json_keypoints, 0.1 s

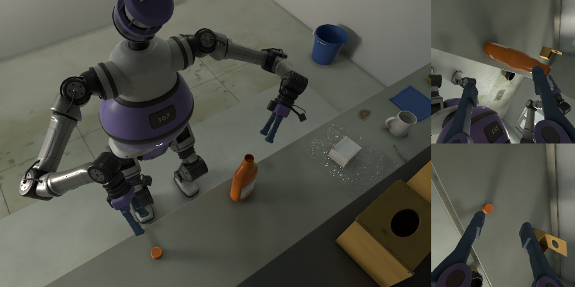R 539 -277 199, 58 12 -81, 74 -50 46, 66. L 497 252 216, 26 -66 -70, 63 -43 64, 100. Camera 969 -340 1168, -46 35 -81, 56 83 4
{"right": {"points": [469.4, -290.4, 296.3, 507.2, -255.2, 179.7, 570.5, -297.9, 219.1]}, "left": {"points": [465.9, 331.3, 300.0, 535.1, 225.8, 254.4, 459.0, 277.4, 177.3]}}

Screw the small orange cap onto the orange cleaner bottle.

{"right": {"points": [511.2, -277.0, 265.2, 530.9, -254.1, 141.3, 600.7, -291.1, 175.5]}, "left": {"points": [482.0, 323.3, 276.7, 559.2, 226.8, 224.3, 461.8, 257.8, 161.3]}}
